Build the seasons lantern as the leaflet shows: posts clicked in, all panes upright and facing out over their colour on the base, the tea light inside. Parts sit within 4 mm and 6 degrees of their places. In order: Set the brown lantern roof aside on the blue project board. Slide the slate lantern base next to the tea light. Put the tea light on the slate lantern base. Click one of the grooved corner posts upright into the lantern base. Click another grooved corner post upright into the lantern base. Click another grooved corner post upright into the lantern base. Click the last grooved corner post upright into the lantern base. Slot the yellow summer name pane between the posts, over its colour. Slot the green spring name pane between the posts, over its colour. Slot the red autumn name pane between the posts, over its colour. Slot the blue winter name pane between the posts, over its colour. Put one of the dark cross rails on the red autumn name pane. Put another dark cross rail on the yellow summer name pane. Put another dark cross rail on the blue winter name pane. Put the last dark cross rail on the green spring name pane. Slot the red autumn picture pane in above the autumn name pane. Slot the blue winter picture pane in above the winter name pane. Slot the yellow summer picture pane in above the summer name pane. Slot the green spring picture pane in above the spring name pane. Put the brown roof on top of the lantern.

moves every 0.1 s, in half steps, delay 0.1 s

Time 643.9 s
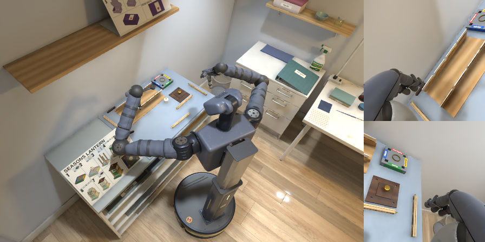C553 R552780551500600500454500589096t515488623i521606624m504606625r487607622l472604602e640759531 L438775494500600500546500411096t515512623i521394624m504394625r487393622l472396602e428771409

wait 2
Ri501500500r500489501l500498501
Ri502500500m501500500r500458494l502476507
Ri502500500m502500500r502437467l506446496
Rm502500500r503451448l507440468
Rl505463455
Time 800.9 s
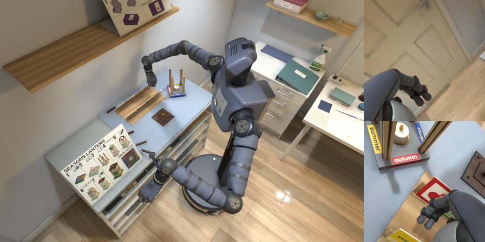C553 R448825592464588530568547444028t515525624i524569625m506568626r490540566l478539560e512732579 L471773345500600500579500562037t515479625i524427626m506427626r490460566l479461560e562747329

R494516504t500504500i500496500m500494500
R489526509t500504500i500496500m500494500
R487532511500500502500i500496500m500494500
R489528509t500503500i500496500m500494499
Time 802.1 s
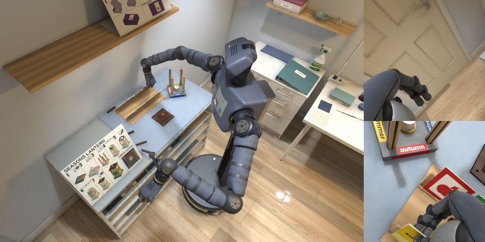C553 R445832595463588530568547444001t515537625i524553626m506552625r490540566l478539560e507738573 L471773345500600500579500562037t515479625i524427626m506427626r490460566l479461560e562747329

R500500500t505537480i496485492m498482490
Rt506539477i496482490m498481488r500500497l501500497
Rm498480488r500500497l500500498
Rt505537478r500500497l500500498
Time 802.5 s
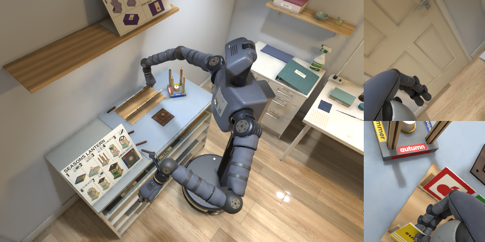C553 R445832595463588530568547444000t516541623i523552625m506551625r490540563l479540557e507738573 L471773345500600500579500562037t515479625i524427626m506427626r490460566l479461560e562747329

R500500500r500500497l500500498e492490497
Rr500500497l501501498e492488497
hold
Rr500501497l500501498e492490497
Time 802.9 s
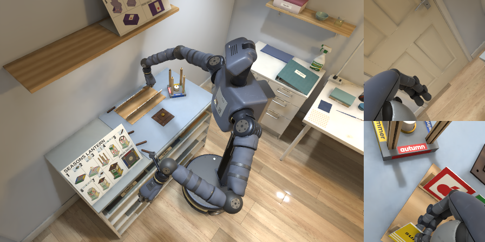C553 R444832595463588530568547444000t516541623i523552624m506551625r490540560l479540554e506737572 L471772345500600500579500562037t515479625i524427626m506427626r490460566l479461560e562747329

hold
hold
Rm498480487r499501499l500501498
hold
hold
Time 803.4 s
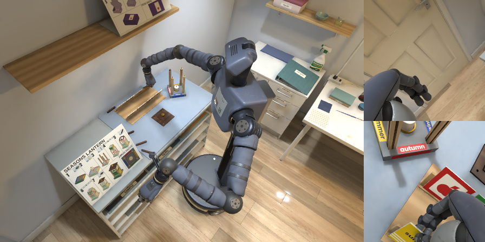C553 R445832595463588530568547444000t516541623i523552624m506551625r490541557l479541552e505735572 L471773345500600500579500562037t515479625i524427626m506427626r490460566l479461560e562747329

R502490498i496482491r500502499
R506476496
R508448495
R508420495
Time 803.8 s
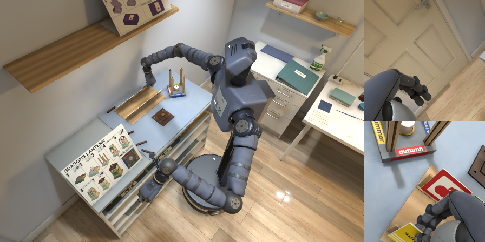C553 R445830594463588530568547444000t516540623i524552625m506551625r490543556l478542551e506733574 L471773345500600500579500562037t515479625i524427626m506427626r490460566l479461560e562747329

R506394498
R504380498
R500380498
R500392500e526464518 Le500500500
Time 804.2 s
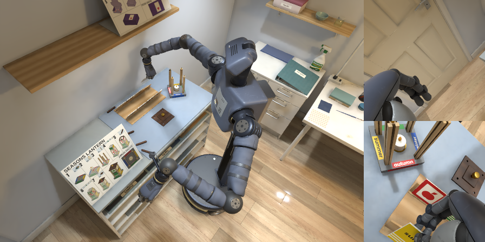C553 R446806593463588530568548444000t516540623i525552625m506551625r490543556l478542551e515723582 L471772345500600500579500562037t515479625i524427626m506427626r490460566l479461560e562747329

R500422500
R500452500
R498478500
hold
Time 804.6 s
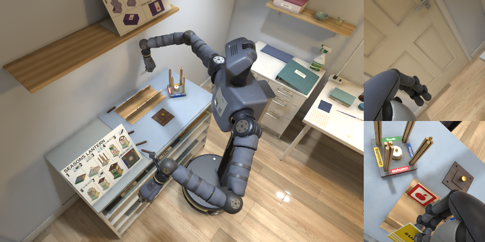C553 R446791593463588530568548444000t516540623i525552625m506551625r490543556l478542551e519717585 L471773345500600500579500562037t515479625i524427626m506427626r490460566l479461560e562747329

hold
hold
B500500499
Rt504537479i495483492m498479486 B500500492
B500500480
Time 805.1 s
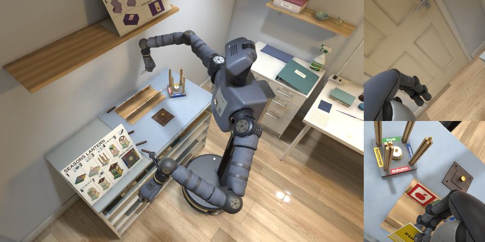C553 R446791593463588530568547444000t516540623i525552625m506551625r490543556l478542551e519717585 L471773345500600500579500562037t515479625i524427626m506427626r490460566l479461560e562747329

R502500504 B500500464
Rt504536479i499479489m498481487 L498498504498502500500 B500500451
R503502506 B500500440
R503502504 L499498506 B500500432
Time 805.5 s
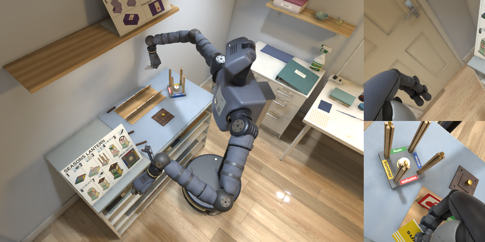C553 R459791606467588534562547438000t516541623i520554625m506549624r490543556l478542551e531717591 L460773356500600500584500554037t515479625i524427626m506427626r490460566l479461560e550747332

R504500501t502536479i496481490 B500500427
B500500426
Ri495482491 B500500427
Ri494484492m497480486 B500500431
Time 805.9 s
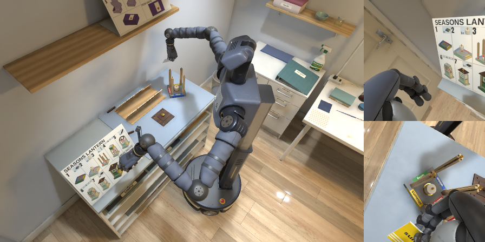C553 R493791630474588540548547426000t517540624i525552625m507550625r490543556l478542551e560717600 L441772386500600500594500534037t515479625i524427626m506427626r490460566l479461560e523747343

B500500439
B500500449
R499498498 L501500497 B500500461
R496498498 L500500496 B500500475
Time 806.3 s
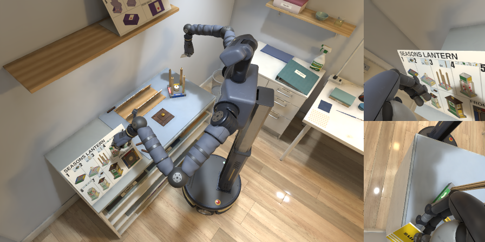C553 R526791645482588544533547418000t517540624i526552625m507550625r490543556l478542551e586717603 L430772415500600500599500516037t515479625i524427626m506427626r490460566l479461560e503747358

L500500493
R495498496
hold
hold
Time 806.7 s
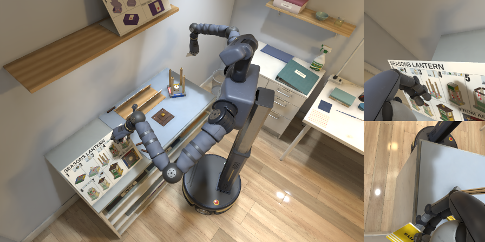C553 R534791648484588545530547417000t517540624i526552625m507550625r490543556l478542551e592717603 L428772421500600500599500512037t515479625i524427626m506427626r490460566l479461560e498747361

hold
hold
R493494490494500499500
R480486475490500497500
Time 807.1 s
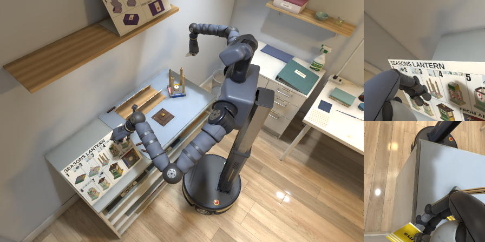C553 R533791647484588545530547417000t517540624i526552625m507550625r490543556l478542551e592717603 L428772421500600500599500512037t515479625i524427626m506427626r490460566l479461560e498747361

R461474452483500497500
R448464434475500496500
R436456420468498496500
R430454415465500495500
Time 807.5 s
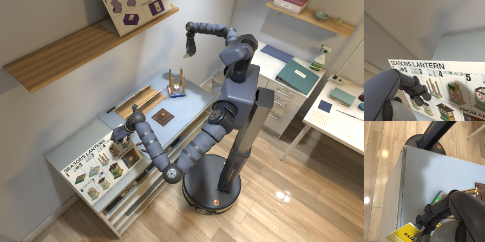C553 R526786638486593533531536412000t517540624i526552625m507550625r490543556l478542551e586717603 L428772421500600500599500512037t515479625i524427626m506427626r490460566l479461560e498747361

R429456410464500494500e432494494
R431460412464500494500m497479485e430494491
R437474422468500493500
R449490435474500494500
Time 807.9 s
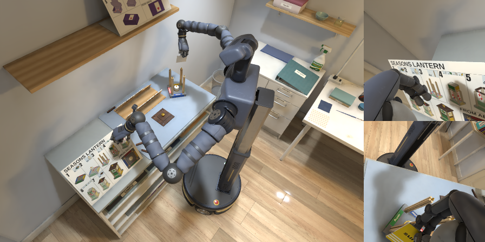C553 R511777618490599508532511406000t517540624i526552625m507550625r490543556l478542551e573716601 L428772421500600500599500512037t515479625i524427626m506427626r490460566l479461560e498747361

R467504457482500498500
R484512477490502500500
R494510492
R500504500498500501500
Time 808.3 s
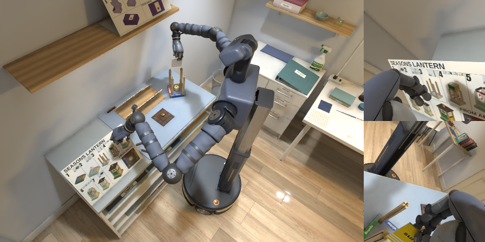C553 R503777607492600494532497405000t517540624i526552625m506550625r490543556l478542551e564718599 L428772421500600500599500512037t515479625i524427626m506427626r490460566l479461560e498747361

hold
hold
hold
R500500500496502501500
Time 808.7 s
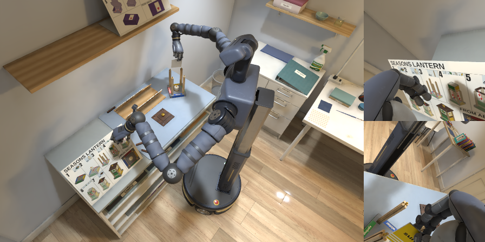C553 R503777607492599493532496405000t517540624i526552625m506550625r490543556l478542551e564718599 L428772421500600500599500512037t515479625i524427626m506427626r490460566l479461560e498747361

R498500501491502501500
R498506501490502502500
R498512501491502501500
R498512501496502501500
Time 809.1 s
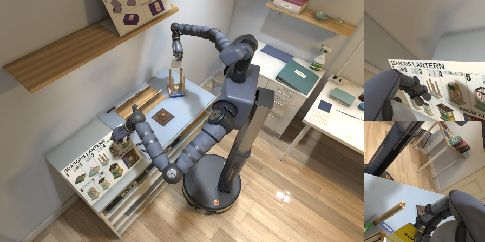C553 R503777607491599489531492405000t517540624i526552625m506550625r490543556l478542551e563719599 L428772421500600500599500512037t515479625i524427626m506427626r490460566l479461560e498747361

R500510500
R502510499
R502512499
R503510500
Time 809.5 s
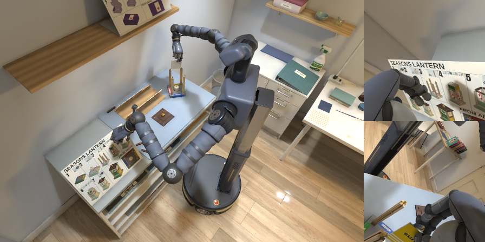C553 R503780607491599486530490405000t517540624i526552625m506550625r490543556l478542551e562721598 L428772421500600500599500512037t515479625i524427626m506427626r490460566l479461560e498747361

R504506502
R497504500503500493500
R490504497504500488500i493483491m497478484
R489504495502500489500
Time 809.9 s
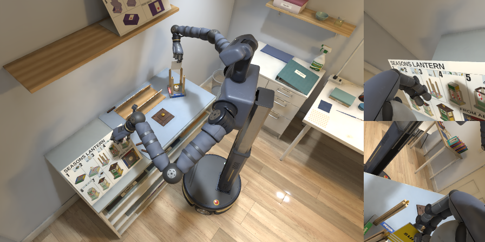C553 R503782607492599487530490405000t517540624i526552625m506550625r490543556l478542551e561722598 L428772421500600500599500512037t515479625i524427626m506427626r490460566l479461560e498747361

hold
R500500500502500499500
hold
hold
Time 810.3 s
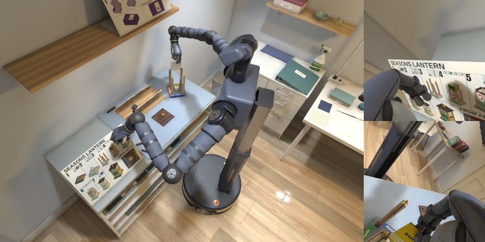C553 R502783607497599488530489405000t516540623i523552625m506550625r490543556l478542551e557722596 L427773421500600500599500512037t515479625i524427626m506427626r490460566l479461560e498747361

R500506500t501533482i497485493m497480485
R499516498t500526487i498489495m498483488
R499528498t499521491i499491496m498485490
R500538500506500501500t498517493i500493497m498486491e497506500
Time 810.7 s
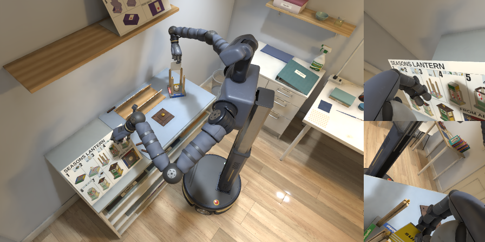C553 R502784607497599489530490405000t515540623i522552625m506551625r490543556l478542551e557723596 L428772421500600500599500512037t515479625i524427626m506427626r490460566l479461560e498747361

R500546497516502506500t498515494i499494498m499488492
R501550494529502509500t498514494i499495498m498489493
R503550493534502510500t498513495i499496499m499490494
R503550493535502512500t498512496i500497499
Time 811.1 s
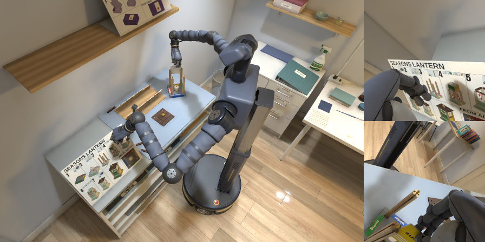C553 R502794607494600500529502404000t514539624i523552625m504550624r490543556l478542551e561723598 L428772421500600500599500512037t515479625i524427626m506427626r490460566l479461560e498747361

R503552493535504512500
R501552494535504512500t499512496m502491495
R501556494532502511500i500498499
R501562494530500511500e511502502
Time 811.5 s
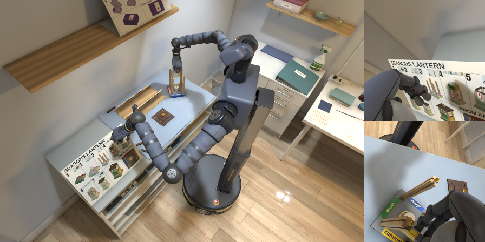C553 R502805606487596526526529408000t514538624i523552625m503550624r490543556l478542551e569723600 L428772421500600500599500512037t515479625i524427626m506427626r490460566l479461560e498747361

R500568497520500508500t498512496m501492496
R500566500
R500560503504502502500m500492496
R500548503i499499500
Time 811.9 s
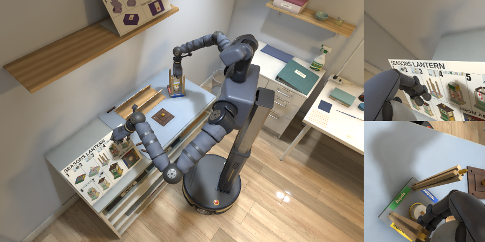C553 R502816606482590540524543413000t514536625i524552625m506551625r490543556l478542551e569726600 L428772421500600500599500512037t515479625i524427626m506427626r490460566l479461560e498747361

R501532504
R500518503
R500508503
hold
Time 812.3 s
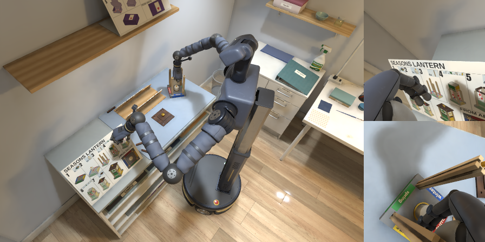C553 R502825606482590541523544413000t514536625i523552625m507551625r490543556l478542551e567729599 L428772421500600500599500512037t515479625i524427626m506427626r490460566l479461560e498747361

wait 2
Rt499507498i500499500m499496498
R501498504t500501500i500500501m500499500
Rt500498500i500502500m500502500
R500496503t500497500i500503500m500503500
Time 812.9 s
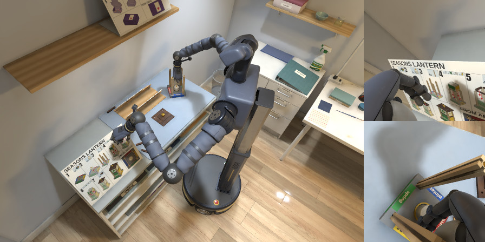C553 R502826606482589541523544413001t514536625i523553626m506551625r490543556l478542551e567730599 L428772421500600500599500512037t515479625i524427626m506427626r490460566l479461560e498747361

R501488502t500496500i500505500m500504500
R501476502t500493499i500508499m500510500r500499502l500499501
R503456500t501488499i500512500m500514500r500496504l501498505
R503434500t501488499r500499505l500499504
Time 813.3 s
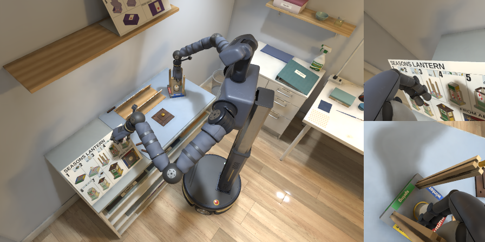C553 R502823606482589541523545413011t514531625i523558625m506557625r490543556l478542551e568729599 L428772421500600500599500512037t515479625i524427626m506427626r490460566l479461560e498747361

R503410500i501506500r500499503l501498504e522458511
R498392497t500501500r500501504l500499504
R491388491499498498500l501499504
R485396482499494498500t500504500r500501503l500500503
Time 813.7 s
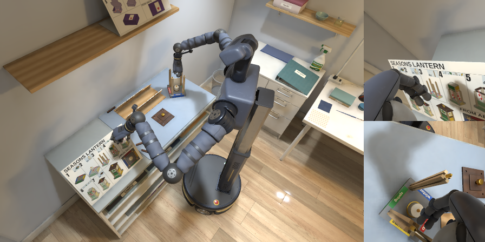C553 R502805606481589541523544413032t515521624i524568625m506568625r490541562l479539556e573721601 L428772421500600500599500512037t515479625i524427626m506427626r490460566l479461560e498747361

R465422461500486497500r500500502
R446452440503480498500
R427484421503474498500r500499501e421490482
R419510410503472498500r500499501e406496471
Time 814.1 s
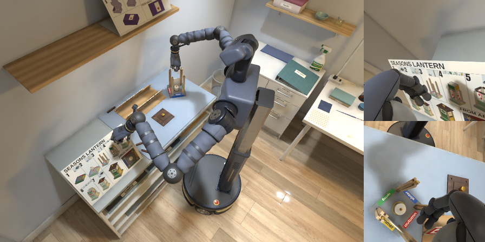C553 R495788598479589540532545416029t515524624i524568625m506568625r490541565l478539559e570716601 L428772421500600500599500512037t515479625i524427626m506427626r490460566l479461560e498747361

R419534410503472498500
R426552415503472498500
R431570424502474499500
R438580429502476499500
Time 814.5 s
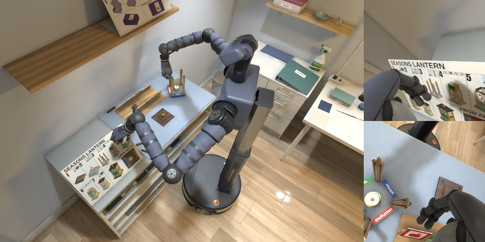C553 R478794579473589537549546426029t515524624i524568625m506568625r490540566l478539559e549718593 L428772421500600500599500512037t515479625i524427626m506427626r490460566l479461560e498747361

R439588431503476500500e417544434
R440588432503476500500
R443582437503478500500
R451574444503482500500
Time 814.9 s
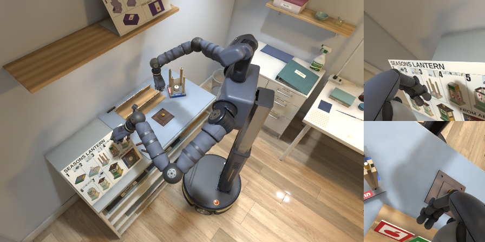C553 R464812564467589533562546436029t515524624i524568625m506568625r490540566l478539559e532728579 L428772421500600500599500512037t515479625i524427626m506427626r490460566l479461560e498747361

R465554461501488502500
R481532477501492502500
R493514490
hold
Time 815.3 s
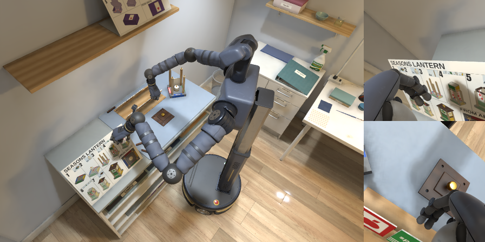C553 R456824555464588531568547444029t515524624i524568625m506568625r490540566l478539559e523737566 L428773421500600500599500512037t515479625i524427626m506427626r490460566l479461560e498747361

hold
hold
hold
hold
R497508502t500504500i500497500m500496500
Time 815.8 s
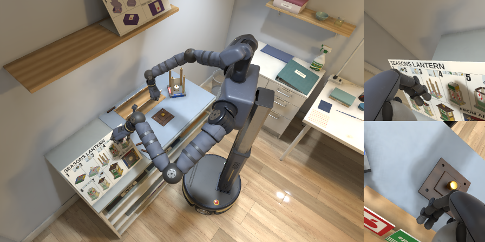C553 R456825555464588531568547444029t515524624i524568625m506568625r490540566l478539559e523737566 L428772421500600500599500512037t515479625i524427626m506427626r490460566l479461560e498747361

R493516507
R490526510i500497500m500496500
R488532511t500503500i500497500m500496500
R489528508498498501500t500503500i500497500m500496500
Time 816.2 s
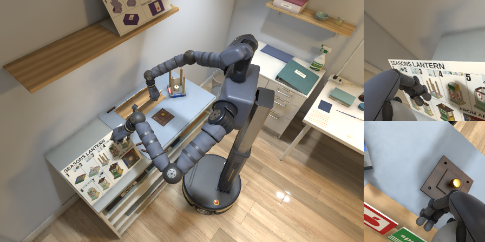C553 R455828556464588531568547444022t515528624i524565625m506564625r490540566l478539559e522740563 L428772421500600500599500512037t515479625i524427626m506427626r490460566l479461560e498747361

R490518507t500503500i500497500m500496500
Rt500503500i500496500m500496500
Rt500503500m500496500
Rt500503500i500496500m500496500
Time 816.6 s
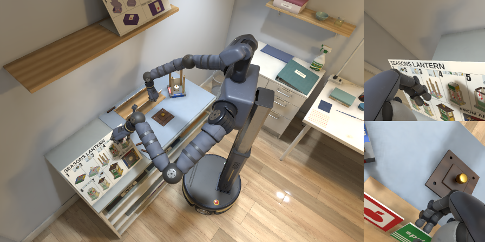C553 R453832557463588529568547444015t515531624i524562625m506560625r490540566l478539559e520744558 L428772421500600500599500512037t515479625i524427626m506427626r490460566l479461560e498747361

Rt499503500i500496500m500496500
Rt499503500i500496500m500496500
Rt500503500i500496500m500495500
Rt500504500i500496500
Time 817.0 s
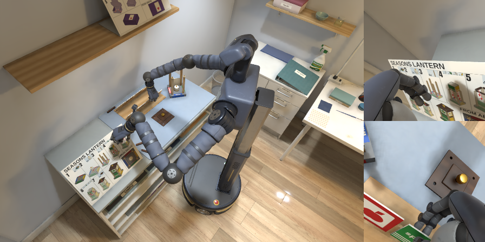C553 R453832557463588530568547444005t515535624i524556625m506554625r490540566l478539559e521744558 L428772421500600500599500512037t515479625i524427626m506427626r490460566l479461560e498747361

Rt500504500i500496500
Rt501506498i499498499m499497498
Rt503522491i497491496m499489494r500500498l501500498
Rt505535481i496484492m498482489r500500497
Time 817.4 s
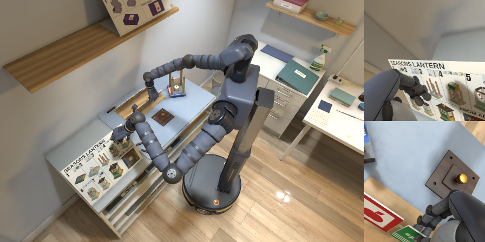C553 R453832557463588530568547444000t515537624i524553625m506552625r490540566l478539559e521743558 L428772421500600500599500512037t515479625i524427626m506427626r490460566l479461560e498747361

R502492499t505537478i496482490m498481487r500500497l501500497
R505480497i496481490m497480488r500500497
R507458495t505536479r500500497l501500497e505466531
R507434495i497480490r500500497e509450540
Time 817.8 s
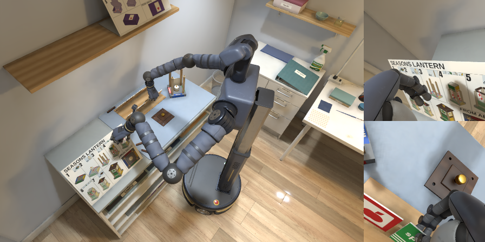C553 R453831557463588530568547444000t515541623i522553625m506551624r490540562l479539556e521742560 L428772421500600500599500512037t515479625i524427626m506427626r490460566l479461560e498747361

R505410497m498480487r500500497l500500498e508442543
R503396498r500501497l500500498e510438539
R500388497e507436531
R500386500
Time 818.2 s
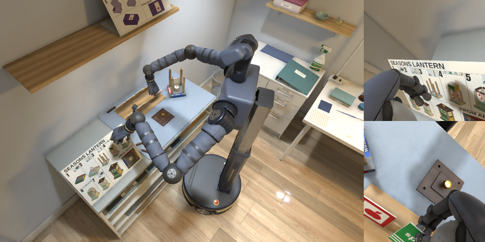C553 R454813556463588530568548444000t515540623i522552625m506550625r490540559l479539553e523730569 L428772421500600500599500512037t515479625i524427626m506427626r490460566l479461560e498747361

R500386500r499501498l500501499
R500388500
R500396500e506446508 Le500500500
R500408500t504536479r500502499l500501499e502450503
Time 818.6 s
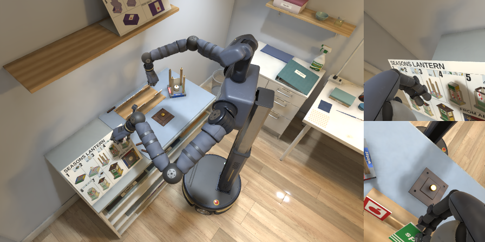C553 R454789556463588530568548444000t515540623i522552625m506550625r490541557l479540552e525718574 L428772421500600500599500512037t515479625i524427626m506427626r490460566l479461560e498747361

R500432500
R500458500
R498482501
R498494501
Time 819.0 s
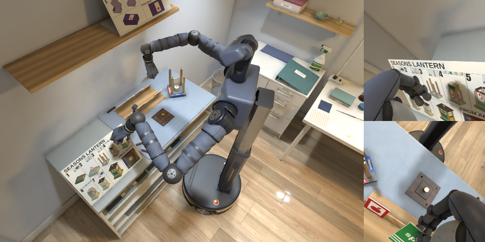C553 R454774556463588530568547444000t515540623i522552625m506550625r490543556l478541551e526710575 L428772421500600500599500512037t515479625i524427626m506427626r490460566l479461560e498747361

hold
hold
B500500499
B500500490
B500500473
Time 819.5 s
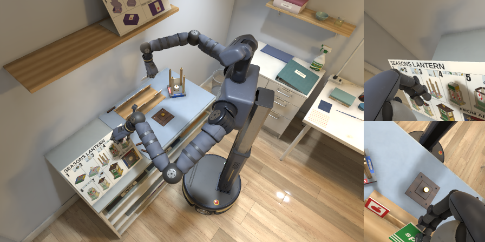C553 R454773556463588530568547444000t515540623i522552625m506550625r490543556l478541551e526710574 L428772421500600500599500512037t515479625i524427626m506427626r490460566l479461560e498747361

R503500505 L501500504 B500500454
Rt503535480l500501500 B500500441
L502498509 B500500437
B500500441
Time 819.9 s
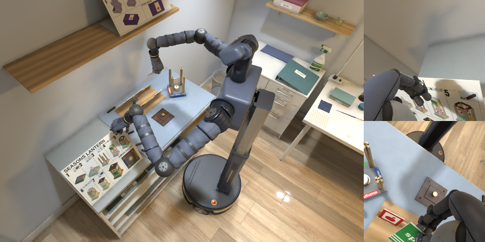C553 R466773571467588534561547437000t515540623i522552625m506550625r490543556l478541551e540710581 L424773440500600500600500500037t515479625i524427626m506427626r490460566l479461560e487747372

R501500499 B500500453
B500500469
R497498492 L498500493
R495498493 L498500493
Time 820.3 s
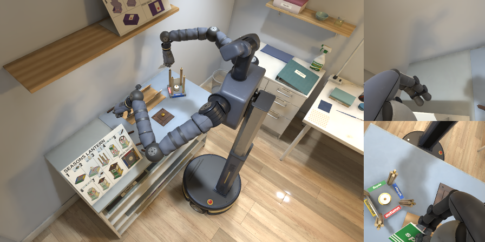C553 R484773589472588538551547428000t515540623i522552625m506550625r490543556l478542551e558710587 L423772465500600500599500486037t515479625i524427626m506427626r490460566l479461560e475747388

hold
hold
hold
Rt503535480i497481491
